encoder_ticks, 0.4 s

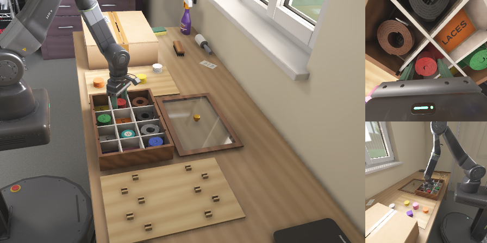R joints -19 51 108 0 22 61, 446 66 46, 0 0 -100, -67 -75 0, 58. Torso joints 481. Base. Camera 290 -1059 853, 29 73 -62, 95 -31 8
1829,2623,3277,2049,2294,2742,58,481,0,0,2048

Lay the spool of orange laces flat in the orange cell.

1799,2516,3286,2048,2391,2770,58,481,0,0,2048
